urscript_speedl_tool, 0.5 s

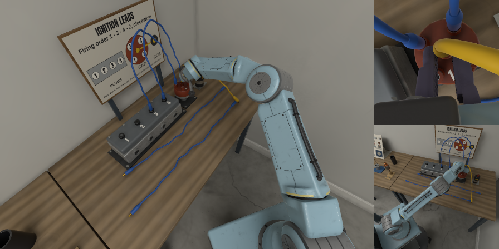R -67 554 729, -40 71 58, 82 0 57, 15. Base. Camera 711, -5 79 61, 100 6 0

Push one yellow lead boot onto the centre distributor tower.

speedl(in_tool([-0.030, -0.001, 0.031, 0.00, 0.00, 0.00]), a=5)
rq_move(253)
set_base([0.000, 0.000, 0.000])
